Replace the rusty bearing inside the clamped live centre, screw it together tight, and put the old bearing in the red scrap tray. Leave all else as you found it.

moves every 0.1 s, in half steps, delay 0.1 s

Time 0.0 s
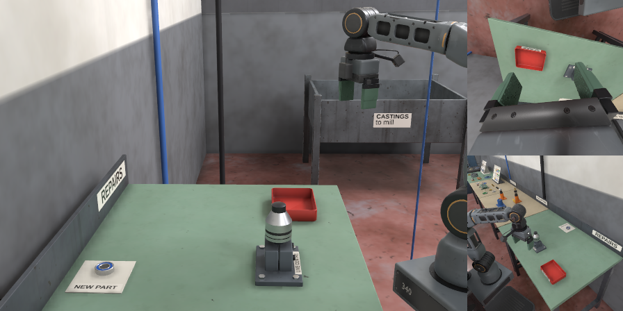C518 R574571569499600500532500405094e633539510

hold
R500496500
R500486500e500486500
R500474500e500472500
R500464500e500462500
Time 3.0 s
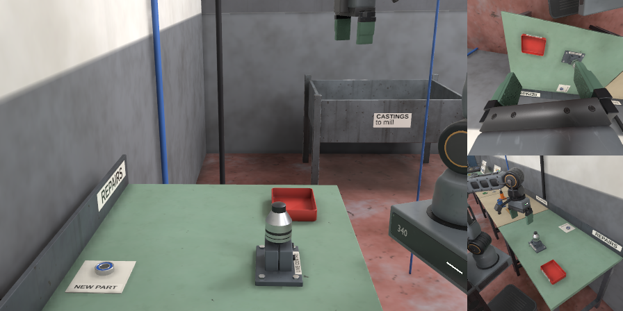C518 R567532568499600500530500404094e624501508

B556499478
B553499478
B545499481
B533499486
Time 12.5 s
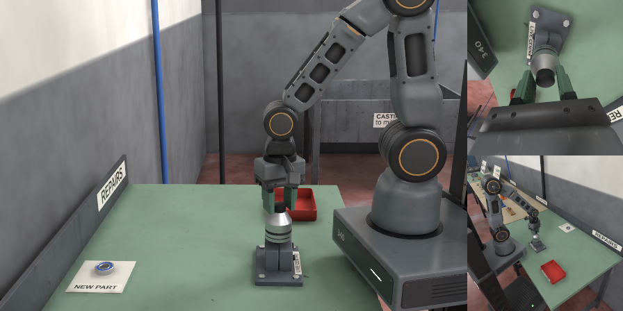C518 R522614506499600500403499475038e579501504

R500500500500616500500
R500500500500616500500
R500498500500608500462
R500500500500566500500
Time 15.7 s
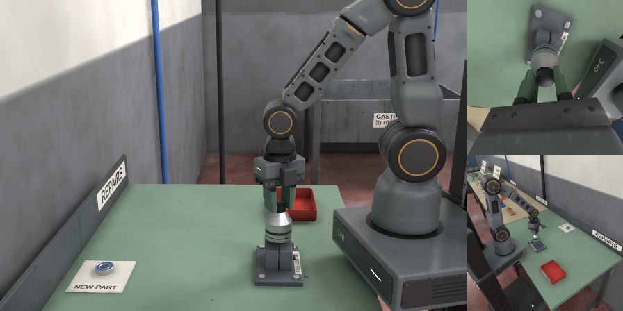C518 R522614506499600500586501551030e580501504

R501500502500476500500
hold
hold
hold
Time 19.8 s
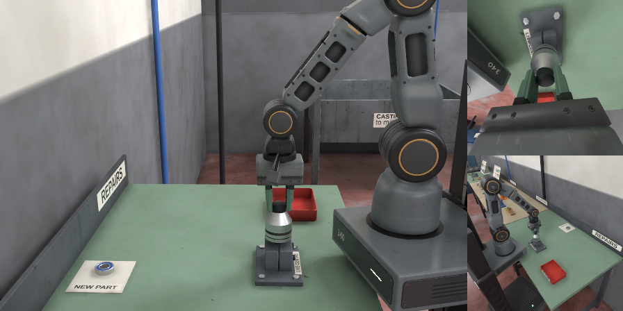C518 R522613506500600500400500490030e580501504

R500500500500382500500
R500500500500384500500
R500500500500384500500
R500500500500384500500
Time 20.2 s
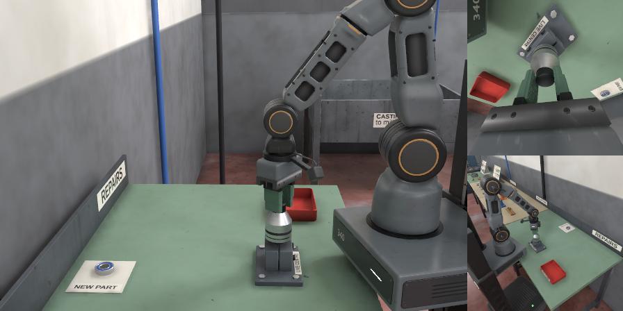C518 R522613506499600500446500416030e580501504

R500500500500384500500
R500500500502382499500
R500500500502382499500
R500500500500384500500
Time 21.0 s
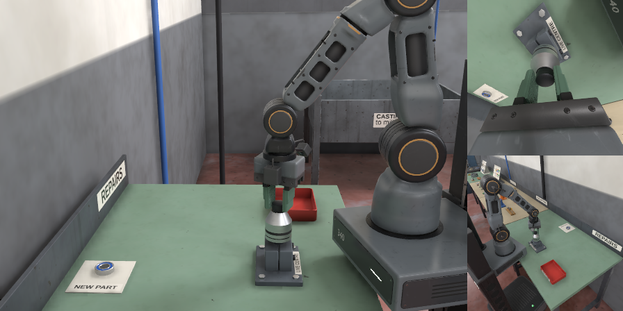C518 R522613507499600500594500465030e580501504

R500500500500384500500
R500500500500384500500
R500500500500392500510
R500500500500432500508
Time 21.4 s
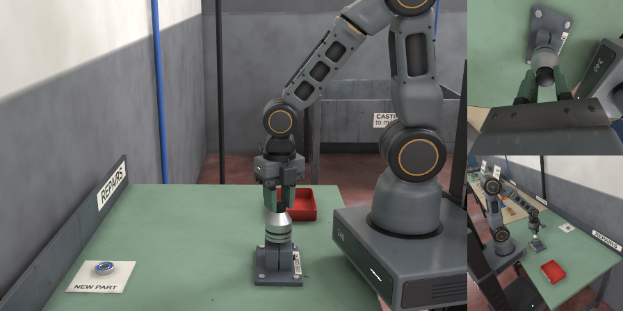C518 R522613506499600500586501551030e580501504

hold
hold
hold
hold
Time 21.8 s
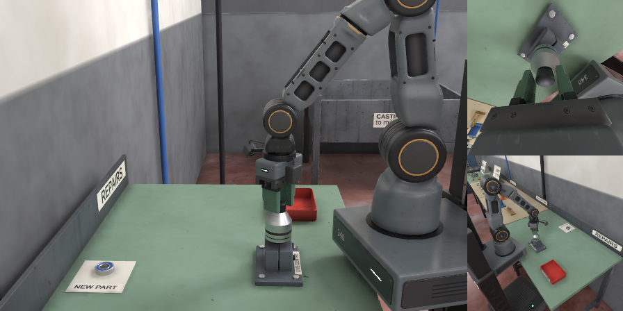C518 R522613506500600500567501574038e580501504

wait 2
R500500500500548500500
R500500500500598500500
R500500500500616500500
R500500500500618500500
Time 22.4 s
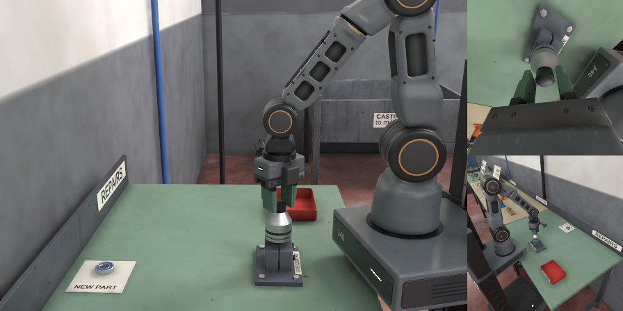C518 R522613506499600500589501545038e580501504

R500500500500616500500
R500500500500616500500
R500500500500616500500
R500500500500616500500
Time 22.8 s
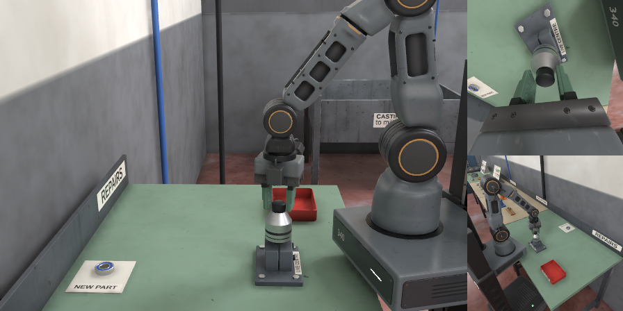C518 R522613506499600500591500459038e580501504

R500500500500616500500
R500500500500618500500
R500500500500618500500
R500500500500616500500
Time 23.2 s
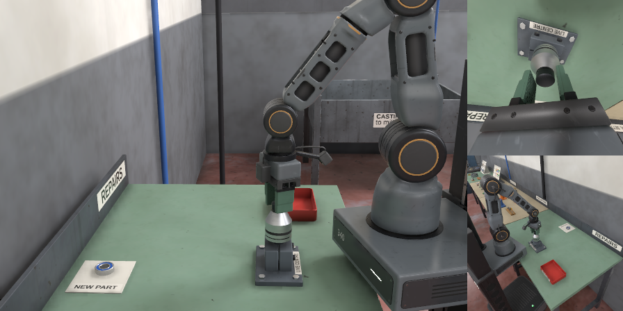C518 R522613506499600500525500403038e580501504

R500500500500616500500
R500498500500616500500
R500498500500616500500
R500500500500616500500
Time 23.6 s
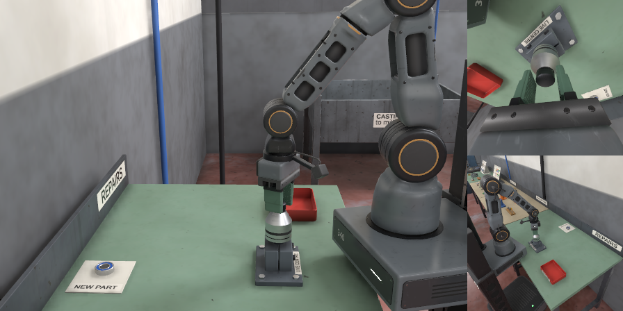C518 R522613506500600500440500420038e580501504

R500500500500616500500
R499500498501618502500
R500500500501618502500
R500500500500616500500
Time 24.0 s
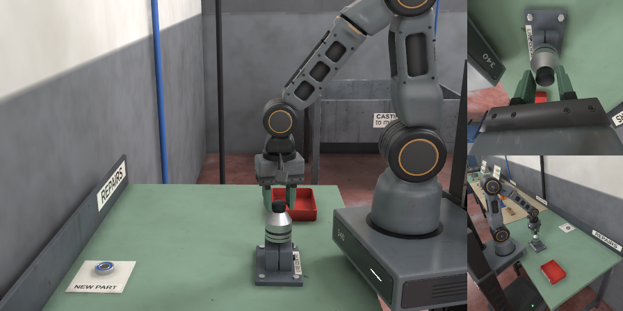C518 R522613506500600500400500497038e580501504

R498500501498616501500
R500500500500608500462
R500500500500566500500
R500500500500522500500
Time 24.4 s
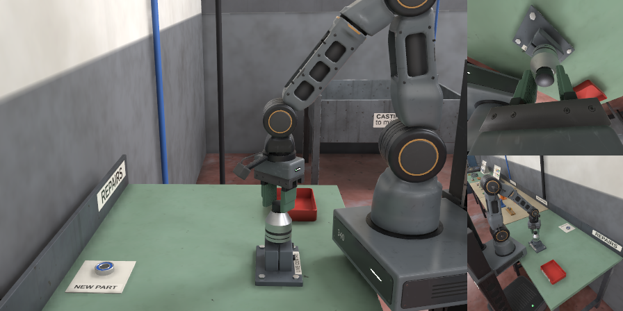C518 R522613506500600500433500574038e580501504

R500500500500504500500
hold
hold
R500500500500492500500
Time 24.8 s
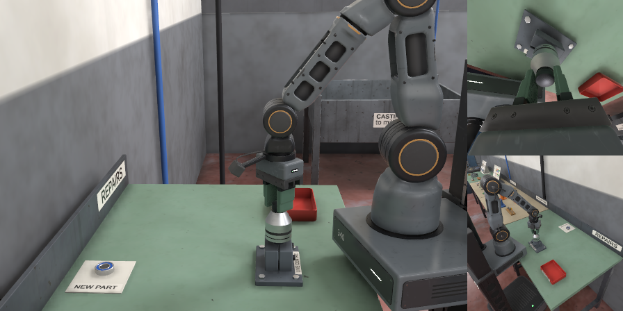C518 R522613506500600500441500581030e580501504

R500500500500450500500
R500498500500406500500
R500496500500386500500
R500496500500384500500
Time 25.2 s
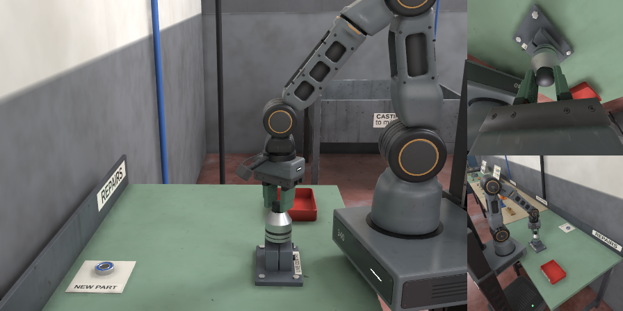C518 R522613506500600500416500554030e580501504

R500496500500384500500
R500494500500384500500
R500494500500382500500
R500494500500382500500
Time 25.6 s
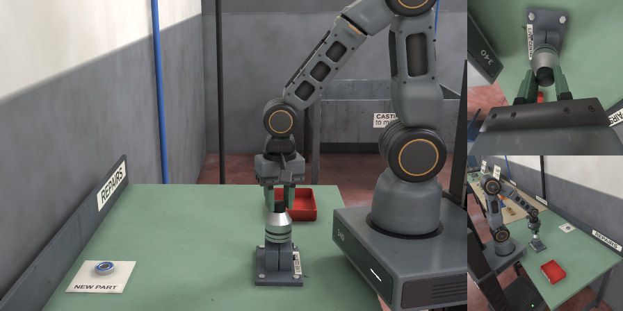C518 R522613506499600500405499468030e580501504

R500494500500384500500
R500494500500384500500
R500494500500384500500
R500494500502384499500
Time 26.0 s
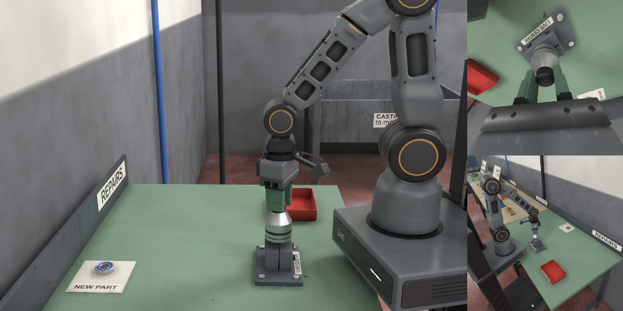C518 R522613506499600500466500406030e581501504

R500494500502382499500
R498494501500382500500
R498494501500384500500
R498494501500384500500
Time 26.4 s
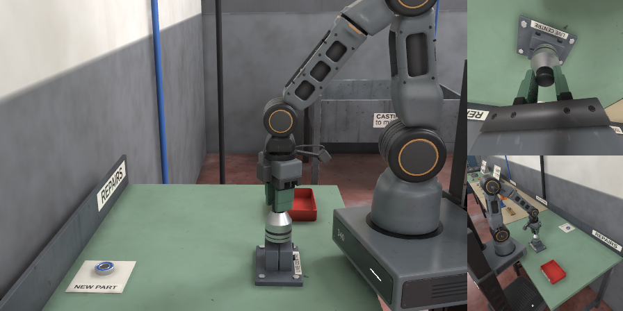C518 R522613506499600500552500415030e580501504

R500494500500384500500
R500494500500384500500
R500494500500382500500
R500494500500382500500
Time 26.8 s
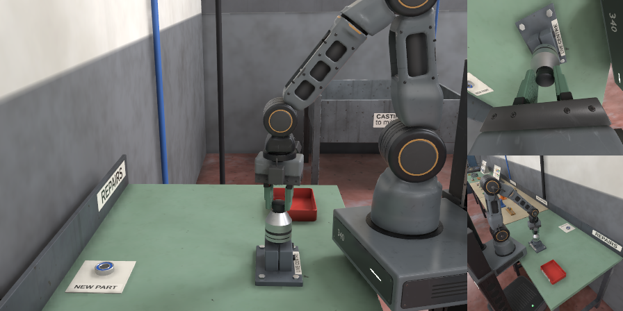C518 R522613507499600500599501487030e581501504

R500496500502384499500
R500500500502392499500
R500500500500432500500
hold
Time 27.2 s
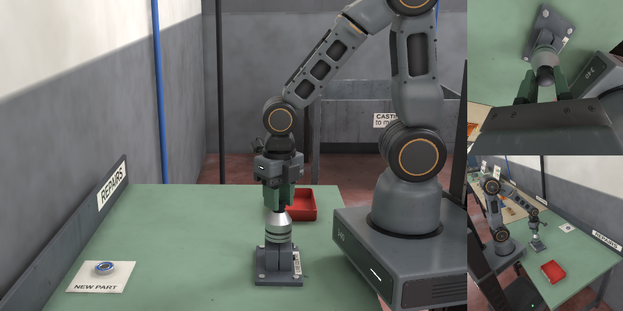C518 R521612506500600501574500567030e581501504

hold
hold
R500490500
R501478502
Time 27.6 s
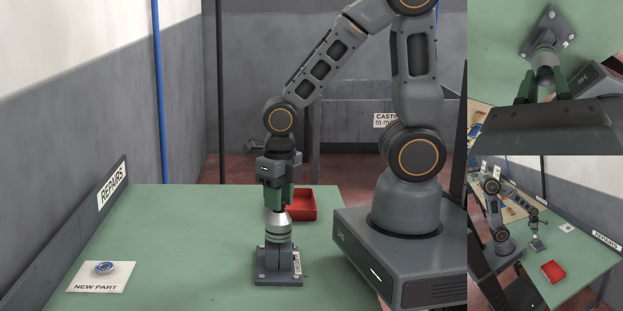C518 R521612507499600500567500574030e581501504

R498468504
R491464508
R471478525
R451502542
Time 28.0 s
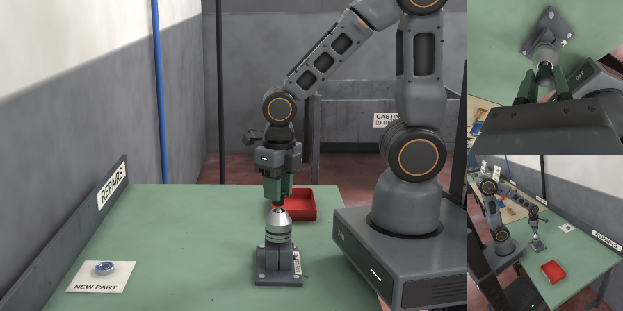C518 R521606507499600500567500574030e586501503

R435532555
R431556560
R436576557
R445590548
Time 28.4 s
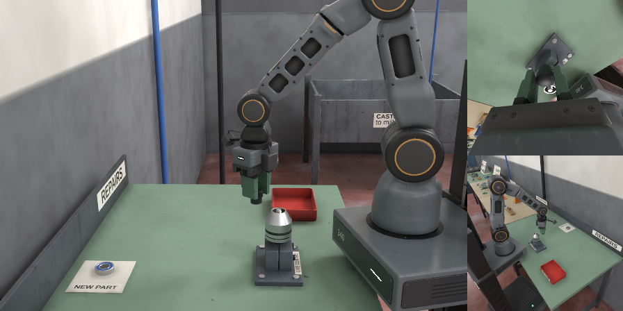C518 R508612518500600500567500574030e569504507

R457600537
R469602526
R483588515
R493568507
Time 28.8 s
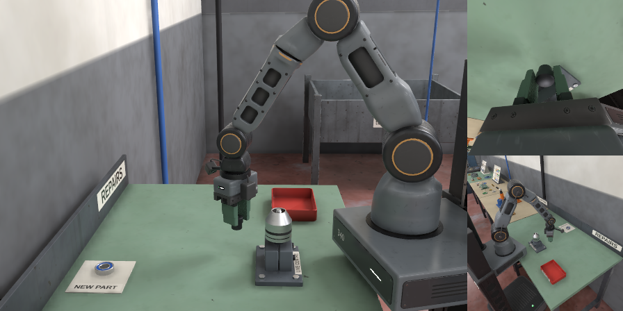C518 R498633527500600500567500574030e546514515

R498544501
R499526498500498500512
R502512499
R502504499
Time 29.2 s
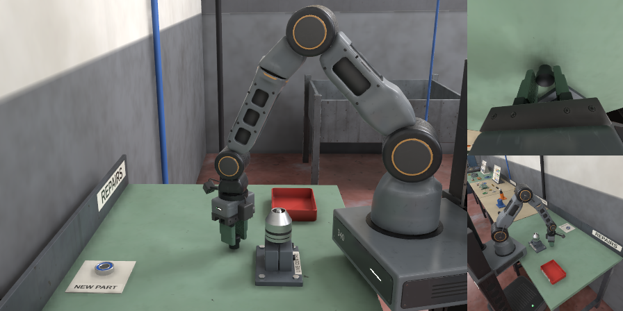C518 R497644528500600500567500575030e538521517

hold
hold
hold
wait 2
R500474500500500500532
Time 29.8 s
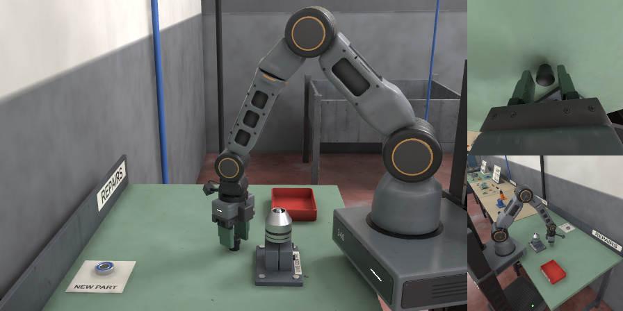C518 R497645528500600500566500575042e538521517

R503444498
R514416489
R526398477
R544396461
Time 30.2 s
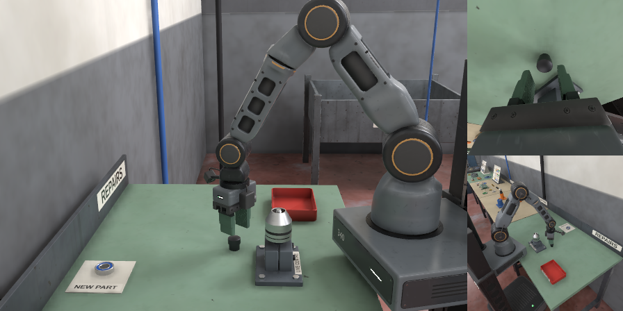C518 R498634527499600500566500575042e546514515

R560408448
R574428437
R580450431
R567484441
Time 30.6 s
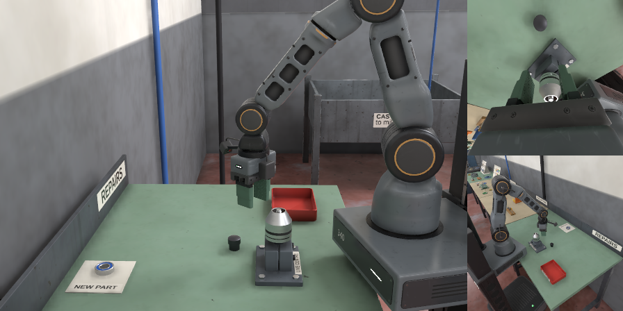C518 R511613516499600500566500575050e570503506

R549518458
R524546478
R507560493
R500554500
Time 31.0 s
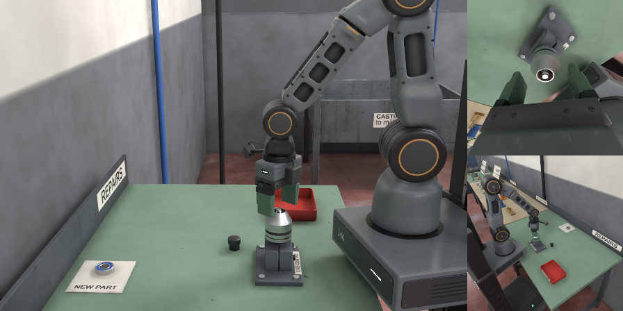C518 R522616507499600500566500575074e578502504

R500536500500500500460
R502518499500500500460
R500504500500500500460
hold
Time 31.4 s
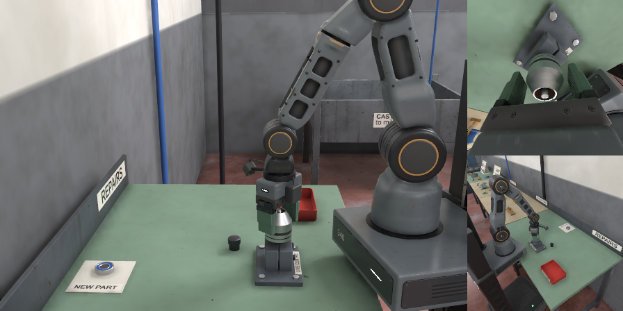C518 R522624507500600500566500575074e569503504

R500500500500500500460
R500500500500500500460
R500500500500500500490
R500500500500500500490
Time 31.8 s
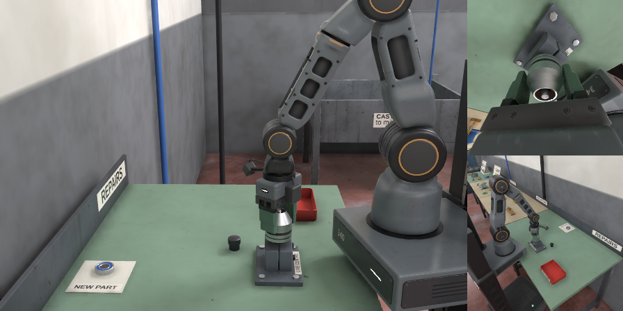C518 R522624507500600500566500575058e569503504

R500500500500500500490
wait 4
R500480500
R500456500
R502442499
R500436500
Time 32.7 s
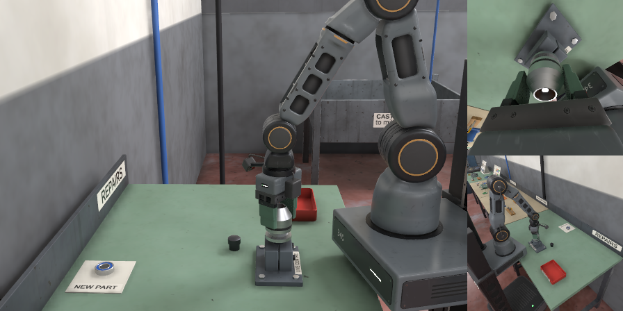C518 R522620507500600500566500575058e574502504

R493436500
R482442497
R455466493
R427492489
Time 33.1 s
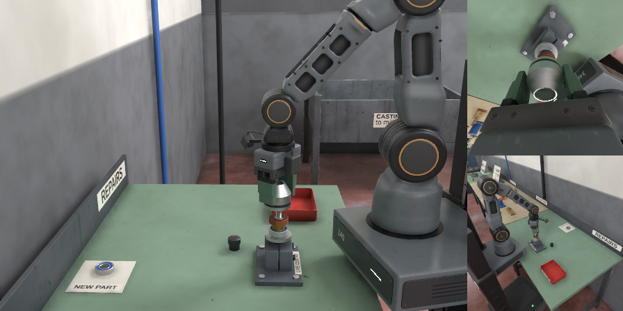C518 R520606506499600500566500575058e584501503

R407526487
R404552487
R413574486
R424590488
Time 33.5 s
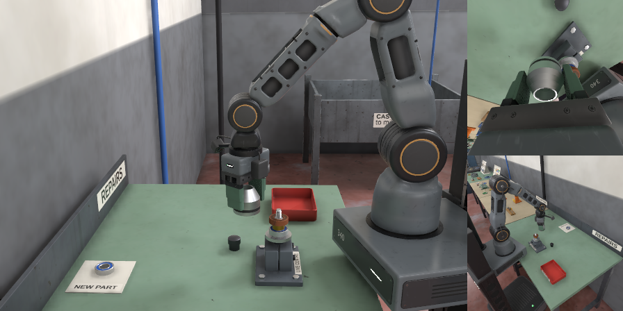C518 R501611503500600500566500575058e565505503

R444600493
R459604495
R477590498
R492570498
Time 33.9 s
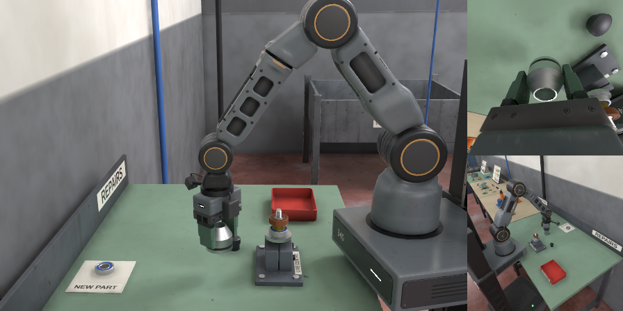C518 R488633501500600500566500575058e541517502

R499544498
R500528500500500500510
hold
R500502500
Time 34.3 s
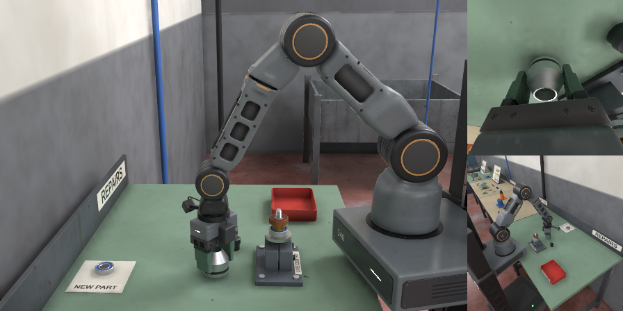C518 R487645501500600500566500575058e533524502

hold
hold
R501500502
hold
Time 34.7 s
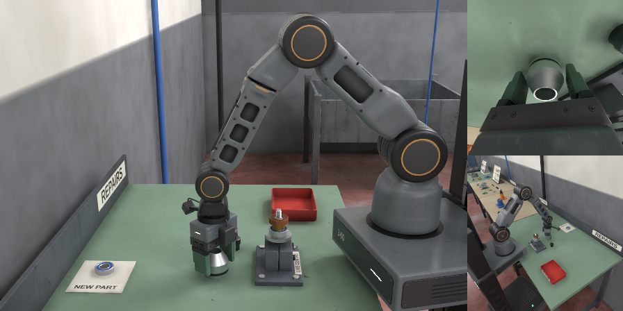C518 R487645501500600500566500575068e533524502

hold
hold
R500474500
R502446499
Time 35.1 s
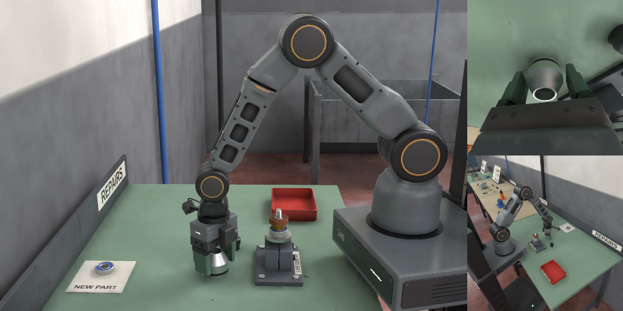C518 R487645501500600500566500575068e533524502

R506424501
R513412501500500500489
R538402504
R567400510
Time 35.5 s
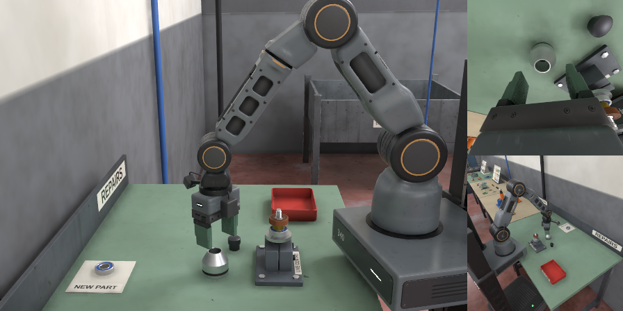C518 R489627501499600500566500575068e544515503

R594414514
R607438516
R609472516
R598502514
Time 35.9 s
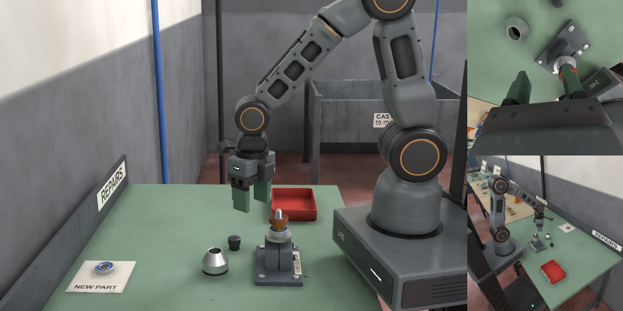C518 R510610505499600500566501575057e570503503

R563534510
R527554505
R506552501
R502538499500500500460
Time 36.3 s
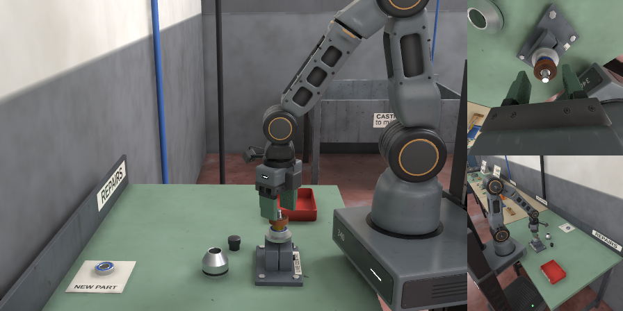C518 R522618506500600500566500575057e577502504

R502520499500500500460
R500506500500500500460
R500500500500500500460
R500498500500500500460
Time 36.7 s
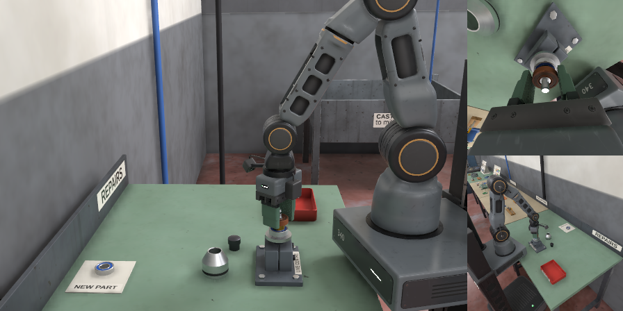C518 R522622506500600500566500575042e571503504

R500498500500500500490
R500498500500500500490
R500498500500500500490
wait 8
R500496500500550500500
R502494499500598500500
R502492499501612502500
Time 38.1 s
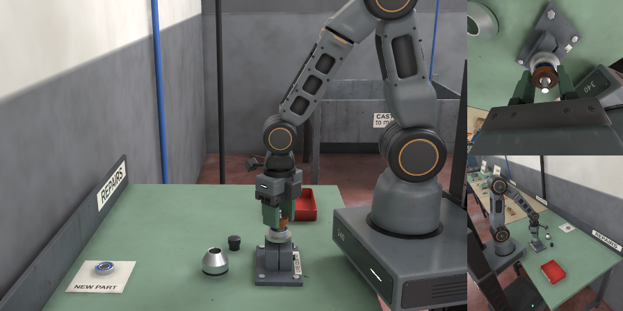C518 R522622506500600500577500564041e571503504

R500492500501614502500
R499492498500614500500
R500492500498614501500
R500492500498614501500
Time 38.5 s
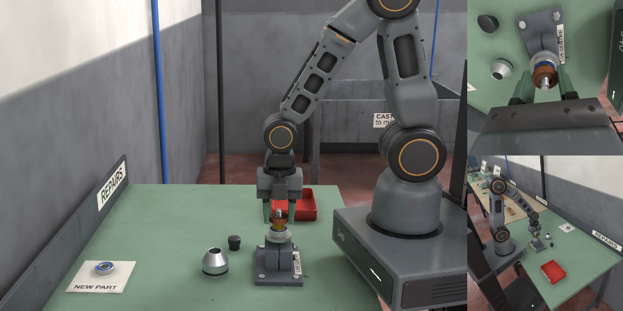C518 R522621506499600501598501483041e573503504

R500492500500614500500
R500494500500614500500
R500494500500614500500
R500494500500614500500
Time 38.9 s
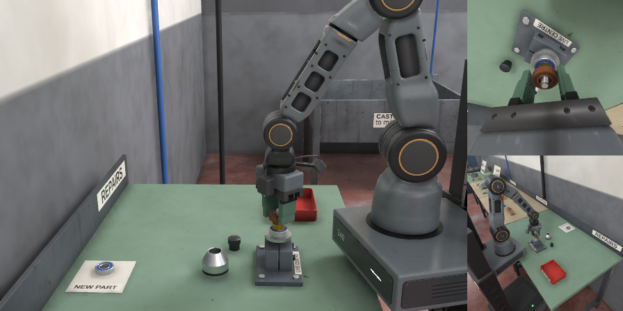C518 R522620506499600500550501413041e574502504

R500494500500614500500
R500496500500614500500
R500494500498606501500
R500486500498564501500
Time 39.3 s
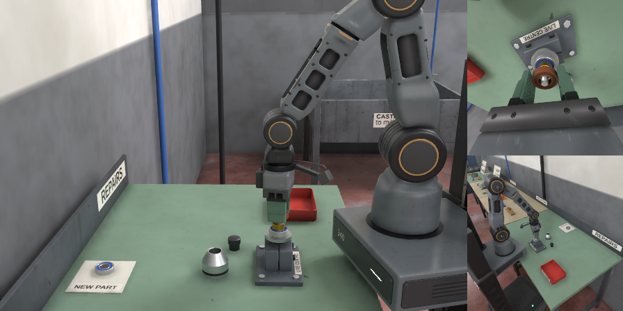C518 R522618506500600500465500406041e575502504

R501478502500522500500
R501478502
R500482500
R500490500
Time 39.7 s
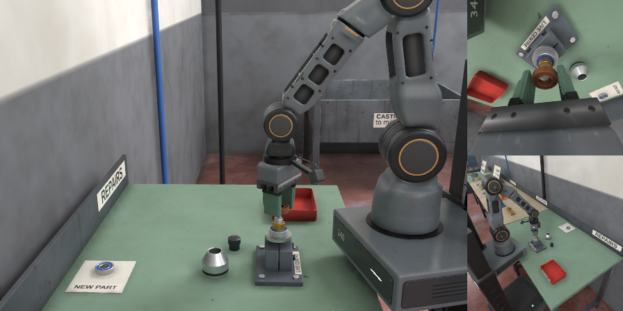C518 R522615506499600500440500420041e579501504

hold
hold
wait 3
R500502500
hold
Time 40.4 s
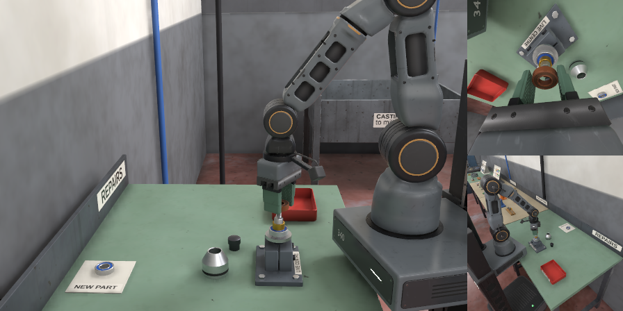C518 R522613506500600500440500420041e580501504

hold
hold
R502482515
R503468536
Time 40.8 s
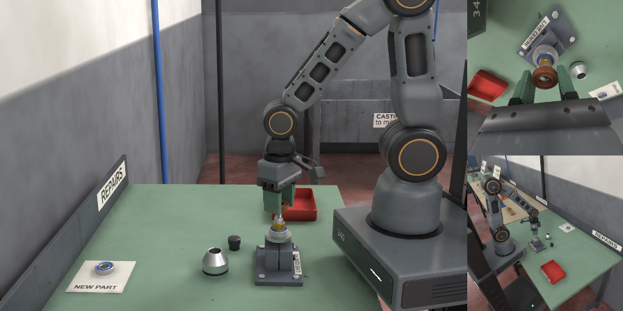C518 R522613507500600500440500420041e580501504

R510472572
R514486605
R516502620
R518514623
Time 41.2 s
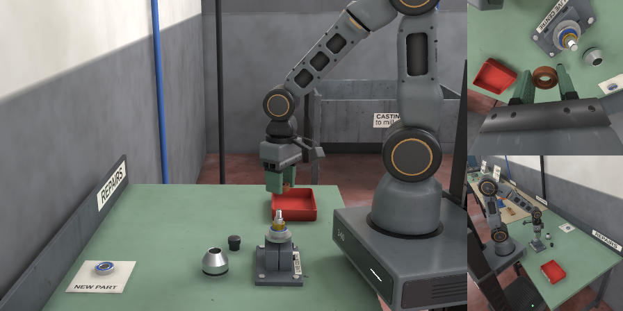C518 R524608525499600499440499420041e584501505

R523522623
R524530622
R526538621
R526546616
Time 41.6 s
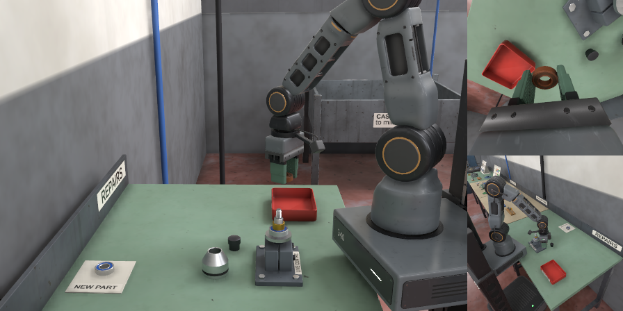C518 R529614552499600499440499420041e576502513

R527556611
R528566605
R526582590
R521594572
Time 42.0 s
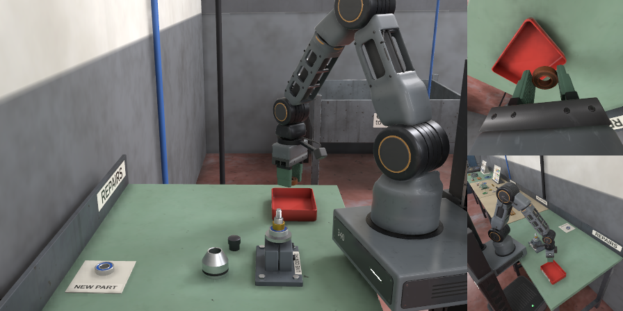C518 R534627576499600500440499420041e567509531

R512592542
R503578517
R499554503
R500532500
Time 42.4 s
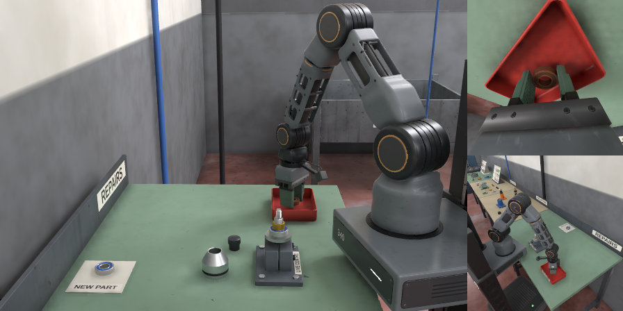C518 R537646584500600500440500420041e561521547

R500514500
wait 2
R499500498500500500510
R499500498500500500509
hold
